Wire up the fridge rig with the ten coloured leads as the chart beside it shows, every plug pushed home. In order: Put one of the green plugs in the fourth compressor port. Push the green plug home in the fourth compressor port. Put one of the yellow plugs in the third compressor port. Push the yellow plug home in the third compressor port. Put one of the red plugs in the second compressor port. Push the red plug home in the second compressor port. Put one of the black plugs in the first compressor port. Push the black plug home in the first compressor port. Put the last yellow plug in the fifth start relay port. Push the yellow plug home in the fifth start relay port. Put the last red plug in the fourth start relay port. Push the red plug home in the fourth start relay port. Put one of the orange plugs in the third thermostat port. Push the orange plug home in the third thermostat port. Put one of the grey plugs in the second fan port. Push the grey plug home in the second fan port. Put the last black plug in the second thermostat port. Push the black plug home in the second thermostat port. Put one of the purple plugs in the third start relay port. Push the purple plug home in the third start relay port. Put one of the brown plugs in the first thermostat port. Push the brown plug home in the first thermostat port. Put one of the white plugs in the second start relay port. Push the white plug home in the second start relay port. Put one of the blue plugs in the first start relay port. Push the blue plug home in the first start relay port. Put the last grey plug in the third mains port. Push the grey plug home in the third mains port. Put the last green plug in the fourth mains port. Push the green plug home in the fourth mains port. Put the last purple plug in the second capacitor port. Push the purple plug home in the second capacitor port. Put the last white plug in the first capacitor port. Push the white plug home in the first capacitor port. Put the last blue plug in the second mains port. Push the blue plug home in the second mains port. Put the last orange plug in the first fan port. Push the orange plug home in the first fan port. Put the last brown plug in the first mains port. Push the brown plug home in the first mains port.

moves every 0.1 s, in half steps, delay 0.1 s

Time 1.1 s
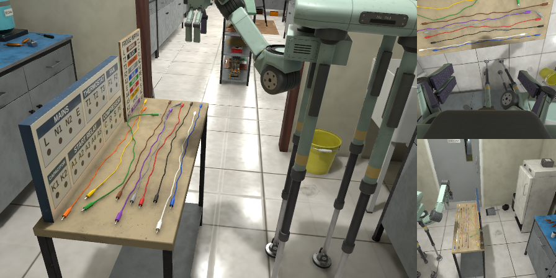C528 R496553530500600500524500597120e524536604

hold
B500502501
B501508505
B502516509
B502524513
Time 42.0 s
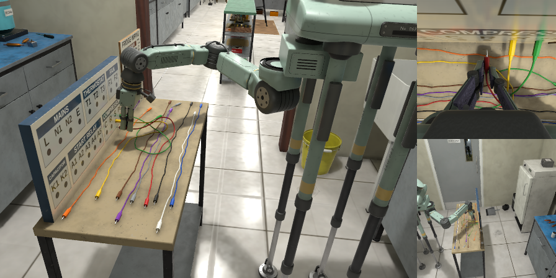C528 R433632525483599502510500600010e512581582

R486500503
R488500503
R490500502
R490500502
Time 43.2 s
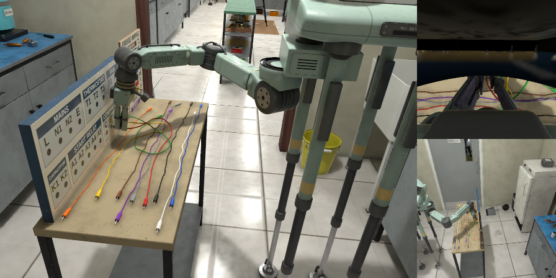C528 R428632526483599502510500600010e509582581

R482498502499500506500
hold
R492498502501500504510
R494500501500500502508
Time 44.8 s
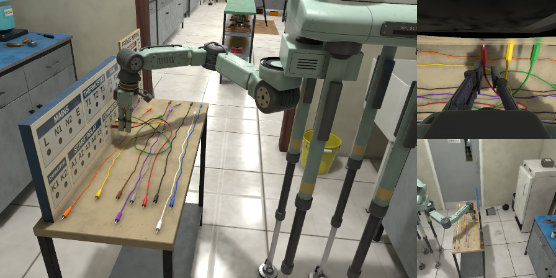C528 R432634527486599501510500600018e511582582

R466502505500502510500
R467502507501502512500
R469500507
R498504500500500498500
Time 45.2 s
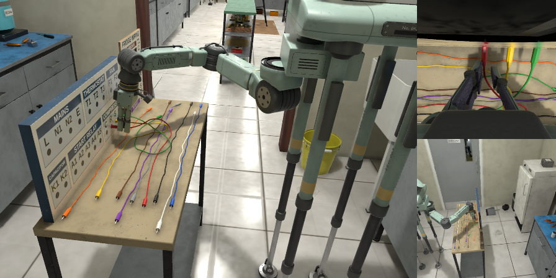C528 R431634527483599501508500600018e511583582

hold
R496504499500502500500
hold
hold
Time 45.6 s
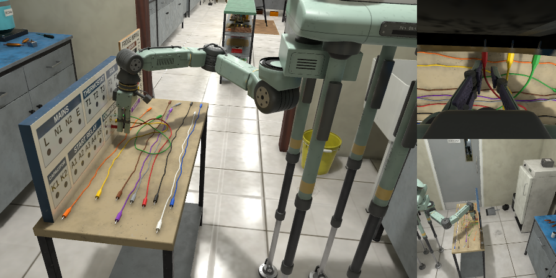C528 R431634527485599501508501600018e511583582

hold
R500496500
R503492497
R514480497
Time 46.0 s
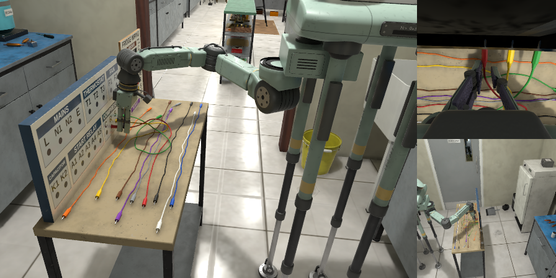C528 R431634527484599501508501600018e511583582

R525466494
R538454486500492500500e516472507
R549448469500484500500
R552462439500470500500
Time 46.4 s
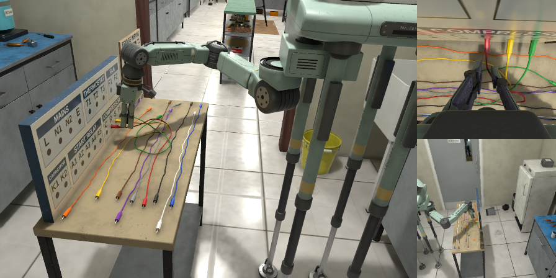C528 R436627525484599501506500600018e513580583

R550480411502456498500
R545494396502448498500e461498474
R542500393502444500500e456496467
R542504391500440500500e450500460
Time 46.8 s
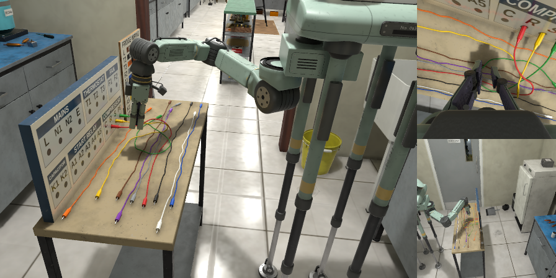C528 R446622507485599497477500597018e509577580

R540506393500440498500e447506456
R542506391500440498500e443504447
R542504393500442498500
R542502393500442500500
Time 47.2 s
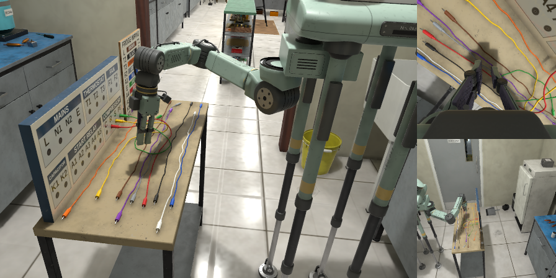C528 R455623483488599491436499577018e498577571

R540504393500442500500
R536504404500444500500e452502429
R533504415500446498500e459502433
R529502428500450500500e466504440
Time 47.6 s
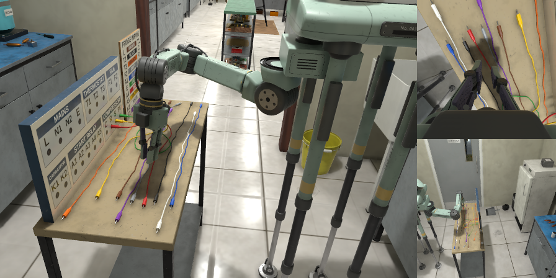C528 R463623460493599488409498542018e485578555

R524502440500460500500e474502448
R516502460500476500500e484502463
R511500473500486500500
R505500487
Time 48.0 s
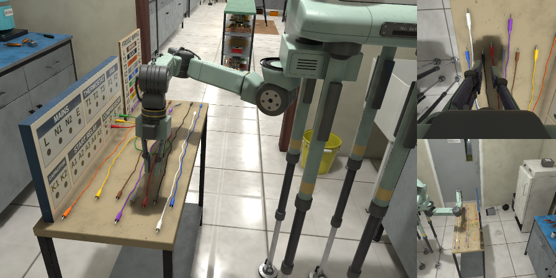C528 R469624447497599487401499514018e479579544

hold
hold
R502518510498500500500
R503538516498498498500
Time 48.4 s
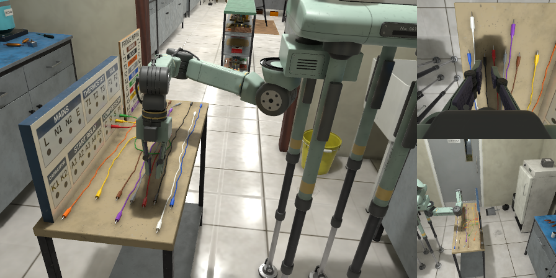C528 R469624445497599487401499511018e478579542

R503556516500496498500
R503568512500496498500e505534515
R502566508500496498500
R501554504
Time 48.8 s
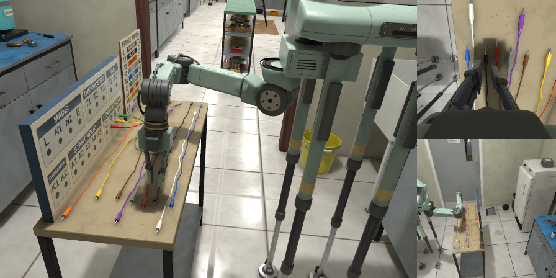C528 R470635448499599486400500509018e479586546

R502538502
R502526500
R500514500
R498508500
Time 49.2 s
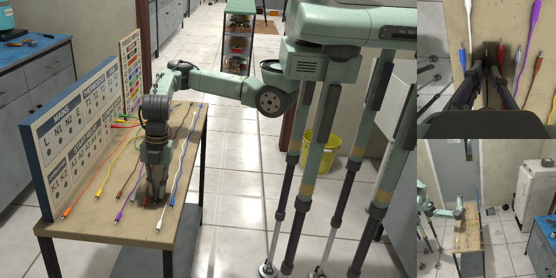C528 R470645449499599486400500508018e480591547

hold
hold
R500502500500500500482
hold
hold
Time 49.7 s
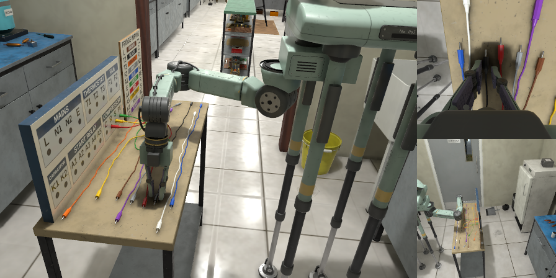C528 R470646449499599486400500508018e480592547

hold
hold
hold
hold
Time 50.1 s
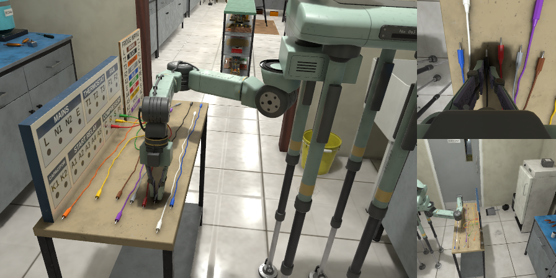C528 R470646449499599486400500508010e480592547

hold
R500480500
R500456502500502500500
R496430509500512500500
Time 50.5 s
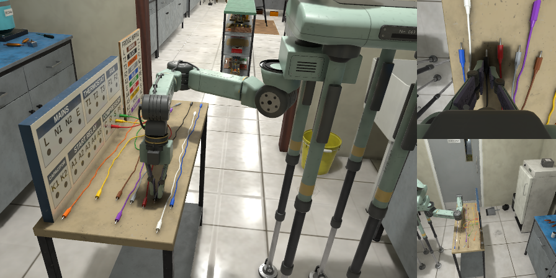C528 R470643449499599486400500508010e480591547

R490414521500524500500e510454516
R483404536498536500500e521444530
R479402552500546500500e529440539
R473402565500552500500e536444543
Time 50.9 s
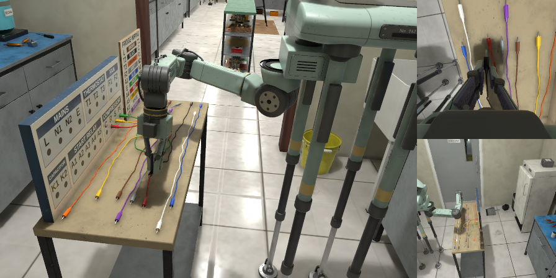C528 R468624455495599485404500529010e482581551

R467408575500554500500e544446550
R464424588500556500500
R459444595500554500500
R455474604500554502500
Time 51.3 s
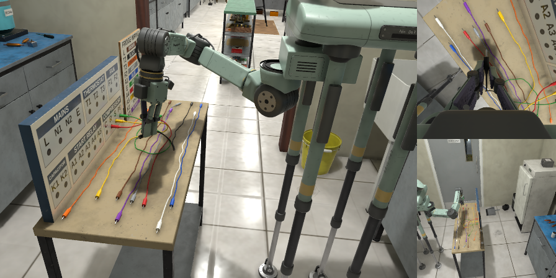C528 R461605473490599488424500565010e492570561

R454504608500556502500e556500559
R456534606500554500500e556510557
R458554599500554500500
R460572591500554502500
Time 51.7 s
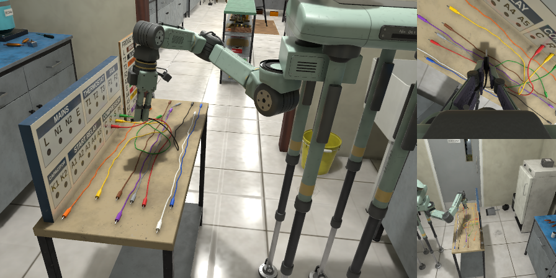C528 R451608496486599493457501590010e504570574

R460582580500556502500
R458584560500552502500e516528519
R453578539500546502500e496520501
R449558521500536502500
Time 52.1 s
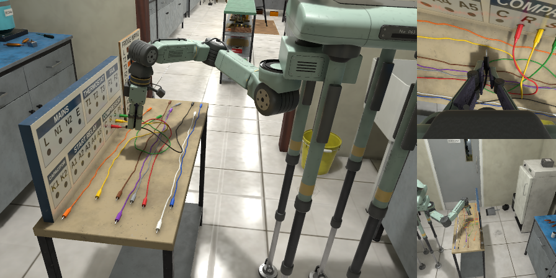C528 R443625512483599499496501600010e511578581

R446538508500524500500
R455518502500512500500
R467506501
R484498499
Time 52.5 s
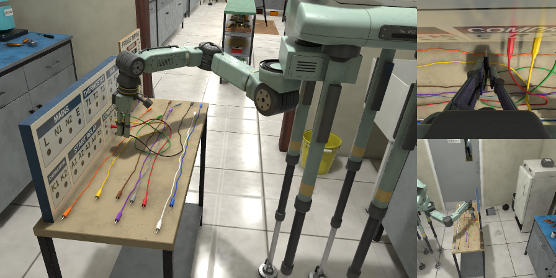C528 R432632514484599501512501599010e506581578

hold
hold
R500500500
hold
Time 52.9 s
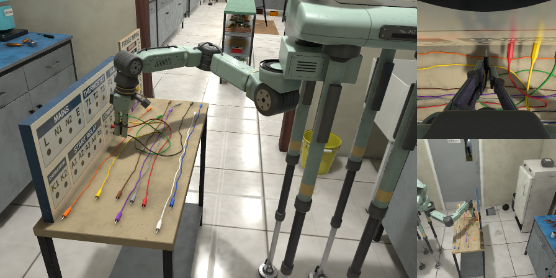C528 R431632514483599501512501599010e505581577

hold
R494500499
R485498499
R485498499
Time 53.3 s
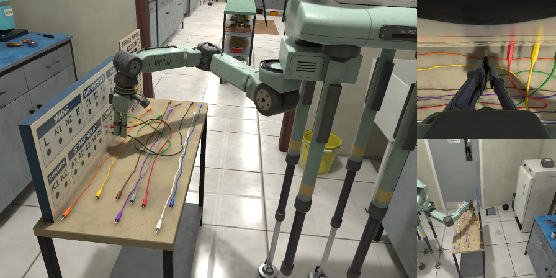C528 R430632514483599501512501599010e504581577

R488500501
R490500502500500502500
R492500500
R492500502
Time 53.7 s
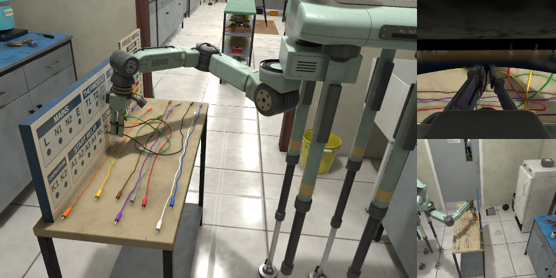C528 R428632514483599501511500599010e503582576

R494500501
hold
hold
R490498502
R484498501500500502500e494490493
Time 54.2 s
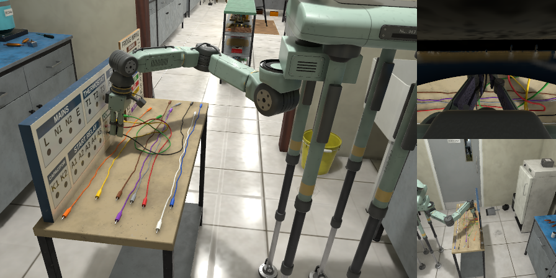C528 R427632514483599501511500599010e503582576

R482498502501500504500
R482498502501500506500
R486498503
R492498502500500502510
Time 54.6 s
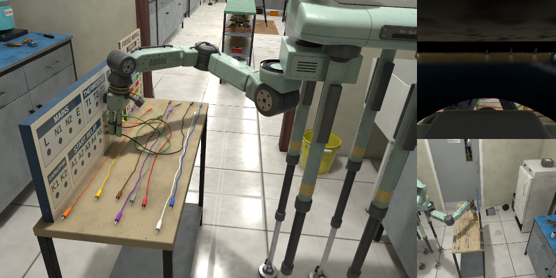C528 R426632514484599502511500599010e502580575

R494500501500500502508
hold
hold
R504500501
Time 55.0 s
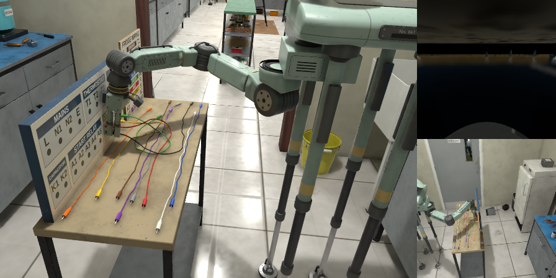C528 R425632515483599502511500599018e502580575

R525506501499500496500
R543512501499498494500
R534510505
R510502508500500498500
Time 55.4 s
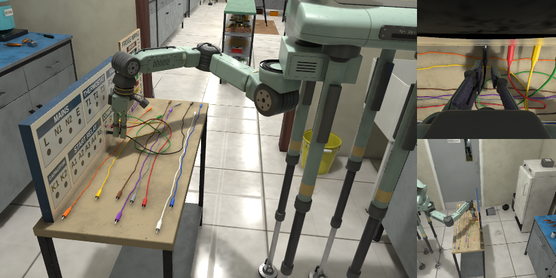C528 R431633515485599501510500599018e504581577

R493500506
R484500503
R482502502501500504500
R476502503502500510500
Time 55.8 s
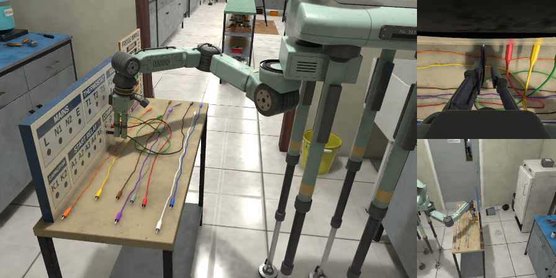C528 R431634515487599501510500600019e504582577

R470502504500502510500
R469500507500502510500
hold
hold
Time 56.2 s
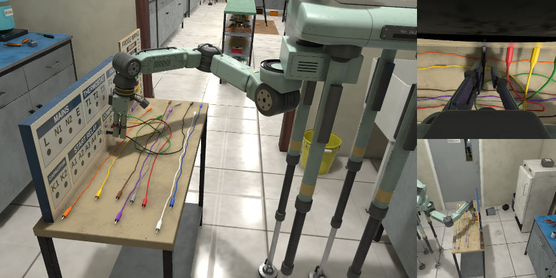C528 R430634515484599501508500600018e504583577

R488500501e505492503
R503496495e510488506
R515482495
R525466494
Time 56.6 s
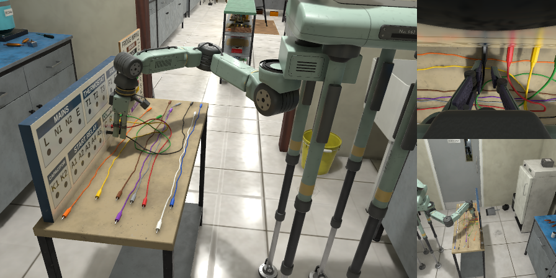C528 R430633515482598502509500600018e505581578

R535452484500494502500
R539446465500482500500
R531462436502462500500e484480483
R520482412502446498500e462490465
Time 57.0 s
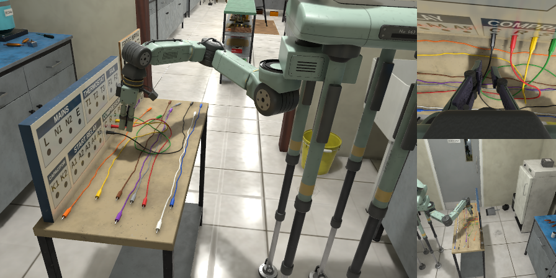C528 R438623509480598500500500600018e507577578

R508496398501436496500e447502452
R500502396502434498500e441510443
R496504397502432498500e442510439
R494504399502432498500e445510436
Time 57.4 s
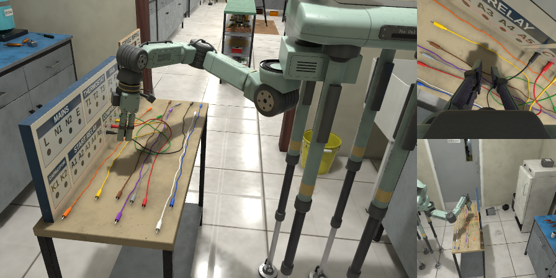C528 R439622487484598493453499588018e497577569

R486504399500432498500e445510428
R480504398500430498500
R475504405502434500500
R471502412502434500500
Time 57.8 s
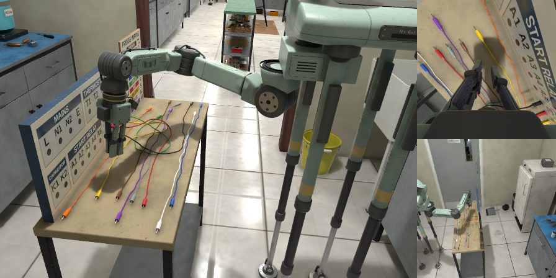C528 R435623465492599487415500553018e484579553

R472502426500440500500
R475502442500452500500e476504436
R479502462500470500500e486496456
R486500474500484502500
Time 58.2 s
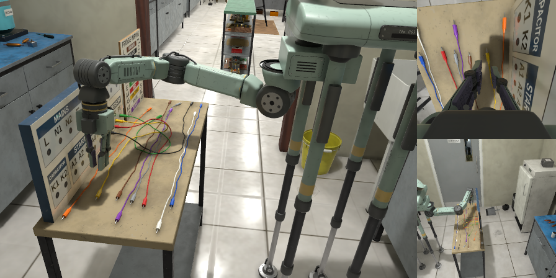C528 R429623450499599486401501515018e476581536

R493500487
hold
R498500500498500500500
R500500502
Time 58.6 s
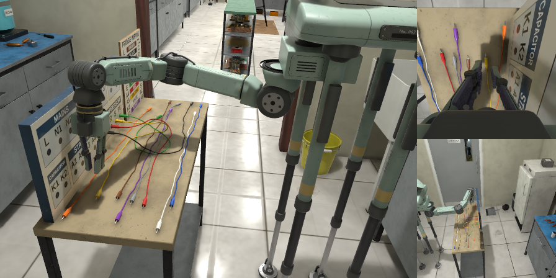C528 R428623447498599486401500511018e474581532

R500502502
R500518508500498500500
R499538516500496500500
R500560518500490500500
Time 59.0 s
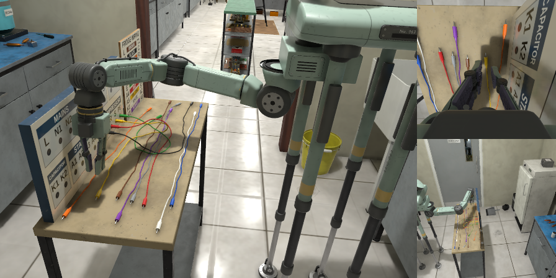C528 R428626449498599486400500509018e475582533

R501570514500488500500e501532514
R500568508500490500500
R501554504500494500500
R502540502
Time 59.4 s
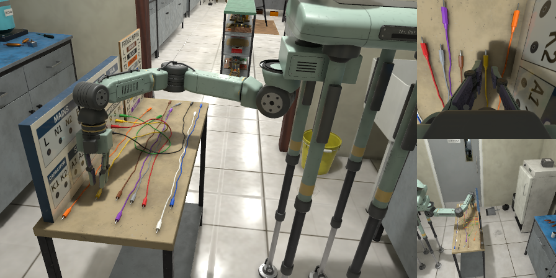C528 R428640451500599486400500502018e475589536

R500528500
R500516500
R500508500
hold
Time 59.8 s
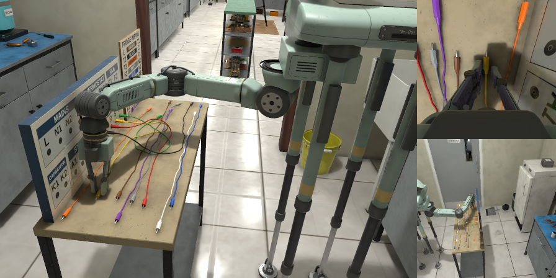C528 R428646451500599486400500502018e475593537

R500502500500500500482
hold
hold
hold
